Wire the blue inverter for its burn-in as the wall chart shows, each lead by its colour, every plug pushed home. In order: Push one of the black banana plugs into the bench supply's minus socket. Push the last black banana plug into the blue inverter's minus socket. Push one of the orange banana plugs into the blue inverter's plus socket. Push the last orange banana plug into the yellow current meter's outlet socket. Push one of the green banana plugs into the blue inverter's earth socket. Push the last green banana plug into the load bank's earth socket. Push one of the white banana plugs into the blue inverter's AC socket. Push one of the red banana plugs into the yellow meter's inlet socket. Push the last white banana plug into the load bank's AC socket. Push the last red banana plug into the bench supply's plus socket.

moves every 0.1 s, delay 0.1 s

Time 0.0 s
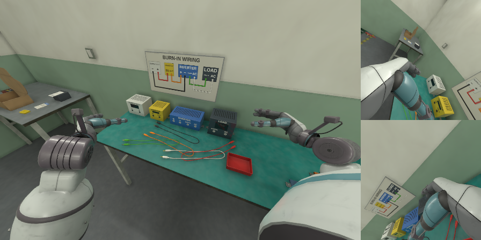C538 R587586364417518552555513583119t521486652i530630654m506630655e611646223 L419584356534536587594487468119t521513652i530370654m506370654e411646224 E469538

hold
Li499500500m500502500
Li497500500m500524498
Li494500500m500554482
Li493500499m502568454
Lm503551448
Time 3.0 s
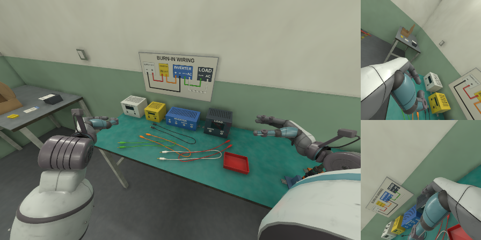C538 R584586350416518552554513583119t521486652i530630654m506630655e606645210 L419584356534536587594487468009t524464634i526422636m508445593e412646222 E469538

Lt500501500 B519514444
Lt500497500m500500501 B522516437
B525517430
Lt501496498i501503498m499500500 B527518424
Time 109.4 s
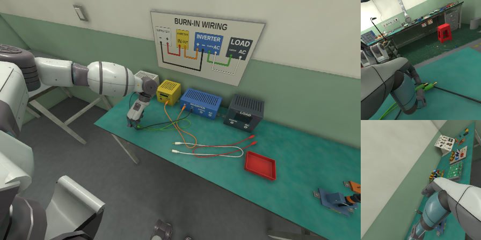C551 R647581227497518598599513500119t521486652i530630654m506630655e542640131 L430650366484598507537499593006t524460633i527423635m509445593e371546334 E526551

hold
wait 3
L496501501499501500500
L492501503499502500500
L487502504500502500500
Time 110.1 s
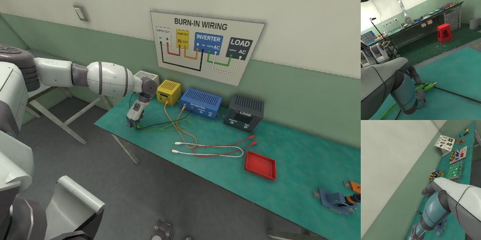C551 R647581227498518598599513500119t521486652i530630654m506630655e541640131 L429650366484599507538500592006t524460633i527423635m509445593e371546334 E526551

L485503505500503500500
L485506505
L489509504500502500500
L494511502
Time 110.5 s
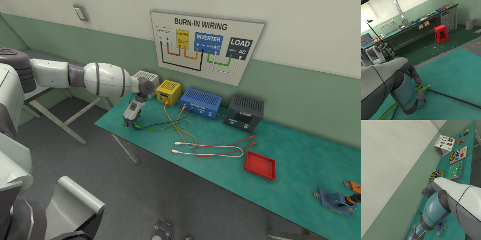C551 R647581227497518598599513500119t521486652i530630654m506630655e542640131 L424651367485599506541500591006t524460633i527423635m509445593e369546332 E526551

L498510501
L499507500
L500504500
L500502500
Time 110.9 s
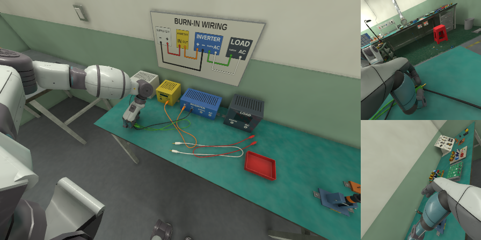C551 R647581227498518598599513500119t521486652i530630654m506630655e541640131 L422655368485599507542500591006t524460633i527423635m509445593e369547332 E526551

hold
hold
hold
Lt500496500i500504500
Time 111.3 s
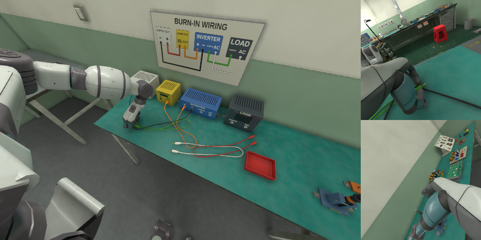C551 R647581227497518598599513500119t521486652i530630654m506630655e541640131 L422656368485599507542500591006t524460633i527423635m509445593e369548333 E526551

Lt500495500i501505500
Lt500495500
Lt500501500i501505500
Lt500498498i500504498
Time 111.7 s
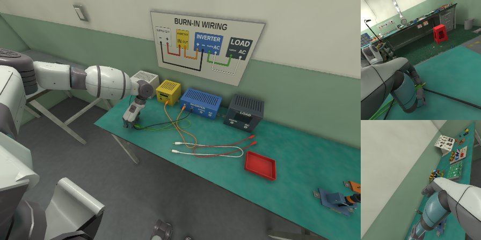C551 R647581227497518598599513500119t521486652i530630654m506630655e541640131 L422656368485599507542500591001t524457634i527426636m509445593e369548333 E526551

Lt502489494i502511494m500500497
Lt503480489i503516489m500501496
Lt503479489i504518489
Lt503479489i503519489m500500496
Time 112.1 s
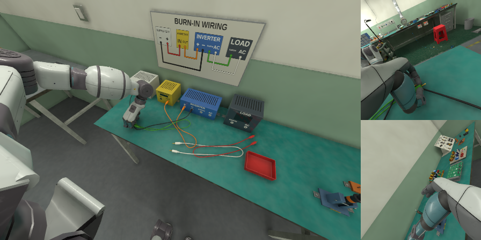C551 R647581227498518598599513500119t521486652i530630654m506630655e541640131 L422656368485599507542500591000t524456632i528429634m509446590e369548333 E526551

Lm500500496
Lm500500496
Lt505481490m500500496
hold
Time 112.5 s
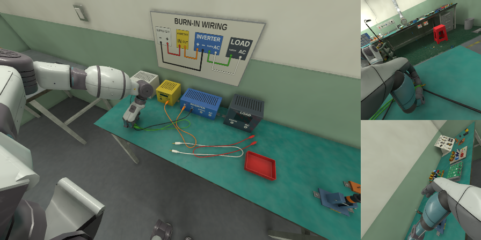C551 R647581227498518598599513500119t521486652i530630654m506630655e541640131 L422656368485599507542500591000t523454632i527429635m509446586e369548333 E526551

L501498502500501500500m500500496
L502497505500502500500
L504497508500504500500m500499497
L506498512500505501500
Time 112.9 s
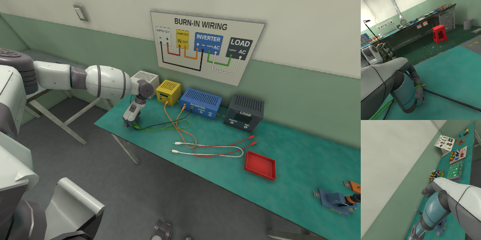C551 R647581227498518598599513500119t521486652i530630654m506630655e541640131 L422655369485599507543500590000t523455632i527429635m509446581e370547333 E526551

L507500516501506501500
L507502516501506500500e513498510
L506504513500505500500
L504504509500504500500
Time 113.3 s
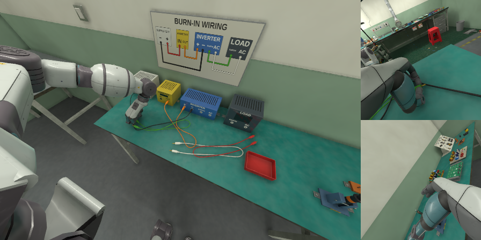C551 R647581227498518598599513500119t521486652i530630654m506630655e541640131 L425655375485598509550500586000t523455632i527429635m509445580e374547336 E526551

L503504506501503500500
L502502504501502500500t503490496i502510495
Lt501500500i500501500
Lt500501500i500499500
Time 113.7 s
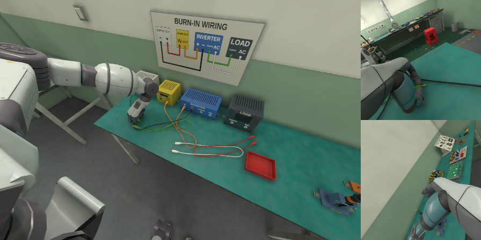C551 R647581227498518598599513500119t521486652i530630654m506630655e542640131 L426656378485598510554500584000t523455632i527429635m509445580e377547338 E526551

hold
Lt501500499i500500499
Lt501501499i500499499
Lt501504500i500497500
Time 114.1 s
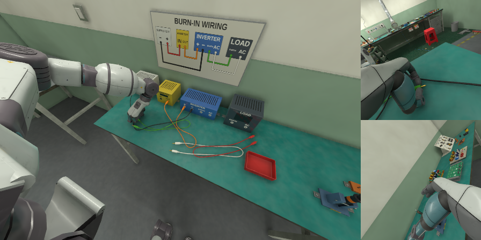C551 R647581227497518598599513500119t521486652i530630654m506630655e541640131 L426656378485598510554500584000t522457632i527427635m509445580e377547338 E526551

Li499496500
Lt500503500
Lt500501500m500501506
Lt501500501i500499500m500501509
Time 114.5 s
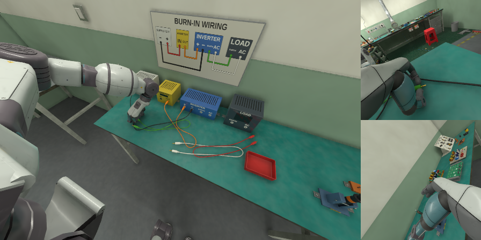C551 R647581227497518598599513500119t521486652i530630654m506630655e541640131 L426656378485598510554500584005t523460632i526424635m509445580e377547338 E526551

Lm500502509
Lt501500501m500500507
Lm500499505
hold
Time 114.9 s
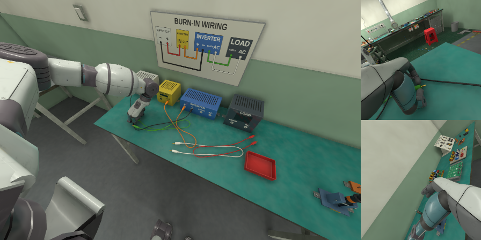C551 R647581227498518598599513500119t521486652i530630654m506630655e541640131 L426656378485598510554500584005t524460633i526423635m509447589e377547338 E526551

L500500499500501500500
L501500498500502500500
L503500496500503500500
L504500494500505500500
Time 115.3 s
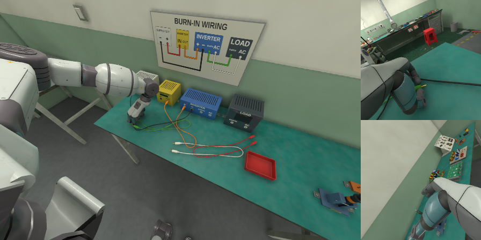C551 R647581227497518598599513500119t521486652i530630654m506630655e541640131 L426656377485598510555500583006t524460633i526423635m509445592e377547338 E526551

L504500494500505500500
L504500494500504500500
L504501495
L502503497499501500500
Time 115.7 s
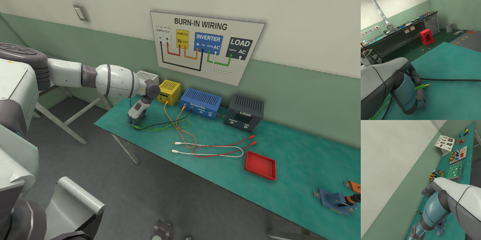C551 R647581227498518598599513500119t521486652i530630654m506630655e541640131 L428656375486598511561500580006t524461633i526423635m509445592e377547338 E526551

L501503499
hold
hold
Lt499499501i500501501
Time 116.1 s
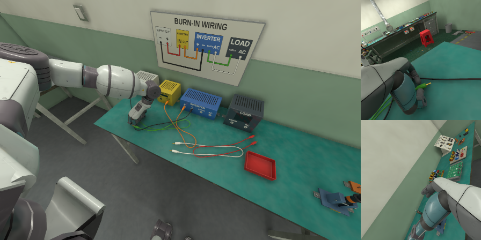C551 R647581227497518598599513500119t521486652i530630654m506630655e541640131 L429657375486598510561500579006t525460632i527423635m509445592e377548339 E526551

Lt499496501i500504501
hold
Li501505500
L500503501t500497500i501505500
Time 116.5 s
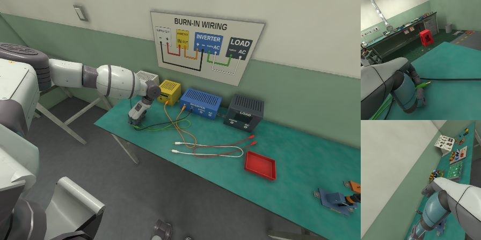C551 R647581227497518598599513500119t521486652i530630654m506630655e541640131 L429657374486598510561501579001t524457633i527426636m509445592e377548339 E526551

Lt500499499i500504498
Lt501490495i502511494m500500497
Lt503482490i504518489m500501496
Lt503479489i504520488
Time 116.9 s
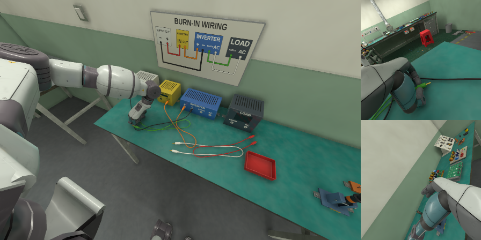C551 R647581227497518598599513500119t521486652i530630654m506630655e541640131 L429657375486598510561501579000t524456632i527429634m509445591e377548339 E526551

Li504519489m500500496
Lm500500496
Lm500500496
Li504519489m500500496
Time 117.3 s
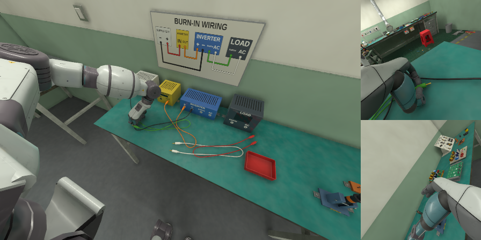C551 R647581227498518598599513500119t521486652i530630654m506630655e541640131 L429657375486598510561500579000t524455632i527430634m509446586e377548339 E526551

L500498500
L500492500m500500496
L502484500500503500500t503481490i504518489m500500496
L506477499500506500500t503485493i503515492
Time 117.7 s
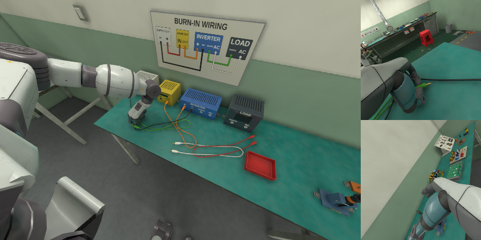C551 R647581227497518598599513500119t521486652i530630654m506630655e541640131 L429655374486599510562500579000t524455632i527430634m509446582e377547338 E526551

L514471497500510500500t502489495i502511494m500500497
L522469497501513500500t502491497i502509496m500499498
L533473495501516501500t502491496e516488511
L543479494500519501500m500498500e526490517
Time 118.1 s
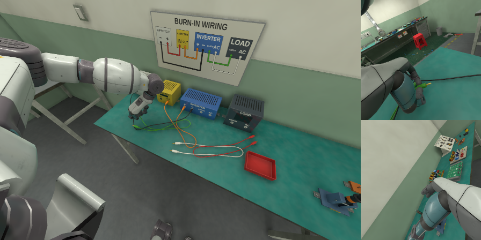C551 R647581227498518598599513500119t521486652i530630654m506630655e542640131 L436643374488598513573500568000t524455633i527429635m509445578e376544338 E526551

L550488494500520501500t502488495i502511494m500499500e532495520
L551495493500519500500t502486493i502513492e537498521
L551499493500519500500t503484492i502515491
L551499493500519500500t504482491i503517490
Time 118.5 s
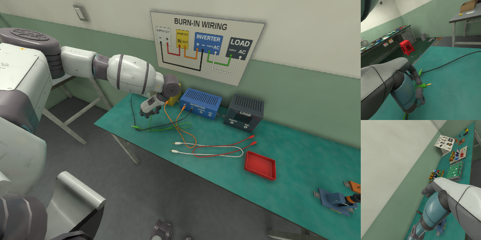C551 R647581227498518598599513500119t521486652i530630654m506630655e541640131 L456638371492598516589500545000t523455632i528429635m509444578e388541346 E526551

L552500493500519500500t504480489i504519488
L552500492500520500500i504520488e543499516
L551500492500520499500t504483491i504517490e543497514
L551500493500519499500t503487494i503513493m500500499e544496512
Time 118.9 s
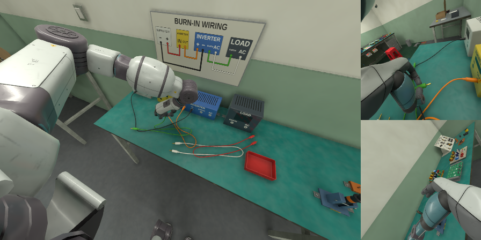C551 R647581227498518598599513500119t521486652i530630654m506630655e542640131 L478638368496598518598501518000t523455632i527430635m509444578e406541354 E526551

L551501493500519500500t503486493i503514492e550486512
L552501494501520499500t503489495i502511494e551483510
L551504494501520499500e546491507
L548506493500519500500t503487493i501513492m500500501
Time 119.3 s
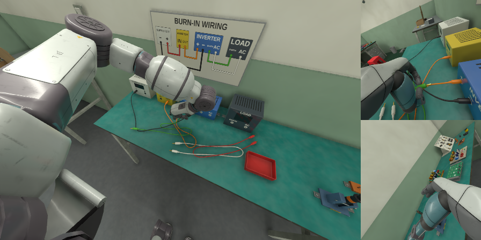C551 R647581227498518598599513500119t521486652i530630654m506630655e541640131 L500639366502598519599500489000t523455633i528430635m509444577e427536359 E526551

L542508494500516500500t503484492i503515491
L535511495500513499500t504482491i504517490
L526511497500509499500t504480489i504519488
L519509498500506499500t504479488i504520487
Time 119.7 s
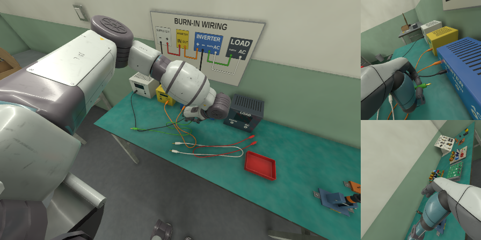C551 R647581227498518598599513500119t521486652i530630654m506630655e541640131 L517643364506598518595500468000t523455633i527430635m509444578e443538360 E526551

L512505498t504481490i504518489
L506503499t504485492i503515491m500500499
Lt503489495i502511494m500499498
Lt503491496i502509495m500500499
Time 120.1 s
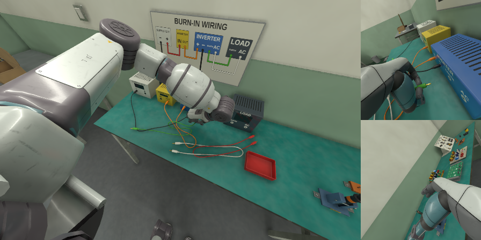C551 R647581227498518598599513500119t521486652i530630654m506630655e541640131 L521645363507598517594500465000t523455633i527430635m509444578e448540360 E526551

hold
Lm500501501
hold
hold
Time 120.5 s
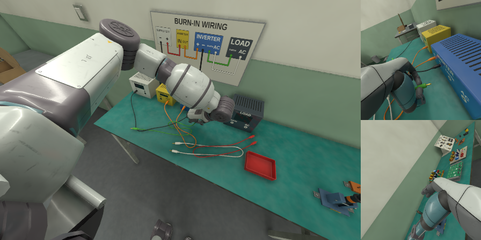C551 R647581227498518598599513500119t521486652i530630654m506630655e541640131 L521645363507598517594500465000t524455633i528429635m509444577e448540360 E526551

L502502505500499500500
L504504510499498501500
L507507515498497501500
L508508519497496501500
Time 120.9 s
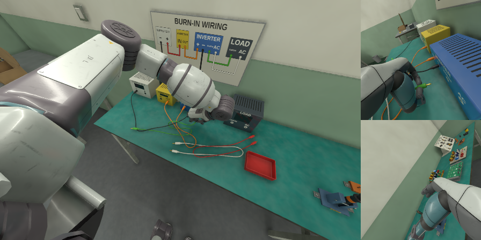C551 R647581227498518598599513500119t521486652i530630654m506630655e542640131 L522646366506598517594500466000t524455633i528429635m509444577e449540360 E526551

L509506520498497501500
L508503518499498501500
L507501513
L504501510e506498499
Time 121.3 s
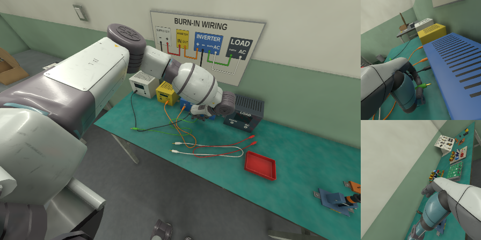C551 R647581227498518598599513500119t521486652i530630654m506630655e541640131 L526648374504599514596501470000t524455633i528429635m509444577e452543360 E526551

L503500507
L503499506
L503501504
L503500504
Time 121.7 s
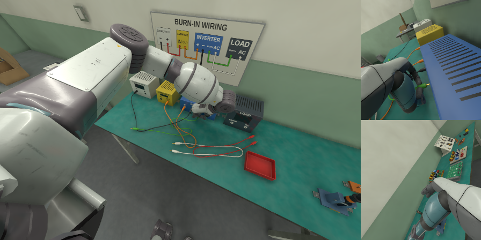C551 R648582227498518598599513500119t521486652i530630654m506630655e541641131 L527649377504599514596501470000t524455633i528429635m509444577e454543360 E526551

L502500504
L501500503
hold
L500500501
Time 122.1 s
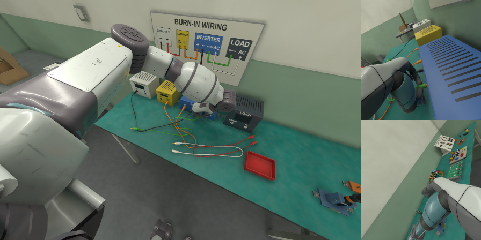C551 R648582227498518598599513500119t521486652i530630654m506630655e541641131 L528649378504599514596501470000t524455633i528429635m509444577e455543360 E526551

hold
hold
L501500501t503490495i502510495m500500501
L502500503t503487493i502512493
L503500504t503485492i502514492
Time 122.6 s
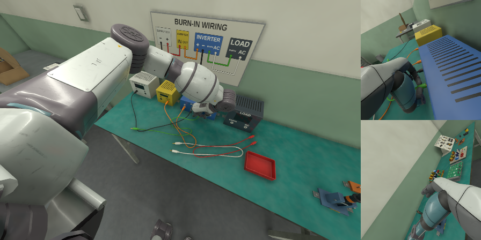C551 R648582227498518598599513500119t521486652i530630654m506630655e541641131 L528649378504599514596501470000t524455633i528429635m509444578e455543360 E526551

L504500505t504483491i503516490
L505500505t504481490i504518489
L505500505t504479488i504520487
L504500505
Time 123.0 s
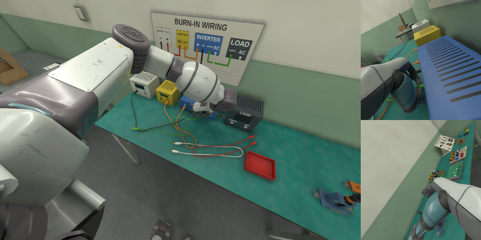C551 R648582227498518598599513500119t521486652i530630654m506630655e541641131 L529649380504599514595501470000t523455632i527429635m509444578e456543360 E526551

L505500506t505480489
L506500506
L506500505
L505500505
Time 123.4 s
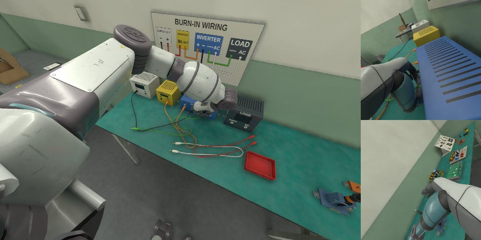C551 R648582227498518598599513500119t521486652i530630654m506630655e542641132 L530649381504599514596501471000t523454632i528429635m509444578e457543360 E526551

hold
hold
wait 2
L504500505
L502500502
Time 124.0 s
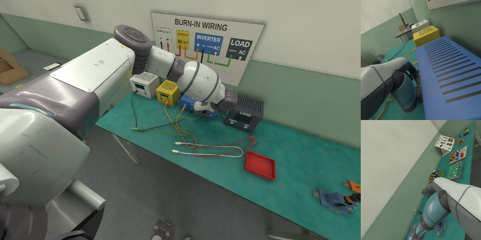C551 R648582227498518598599513500119t521486652i530630654m506630655e542641132 L530649381504599514596500471000t523453632i528429635m509444578e457543360 E526551

L500500499t503485492i502516491
L500500498t501495497i501506497
L500500499t499500500i499500500
Lt498501500i498499500
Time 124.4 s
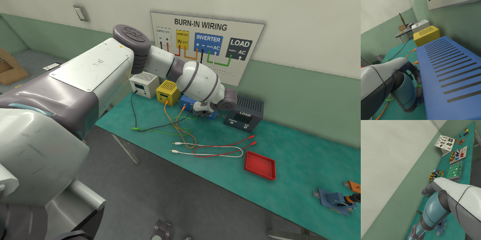C551 R648582227497518598599513500119t521486652i530630654m506630655e541641131 L530649380504599514596500471000t524454633i530429636m509444578e456543360 E526551

Lt499501500
Li500500499
Lt500503499i500498499
Li499497499
Lt499503500
Lt500501500m500500501
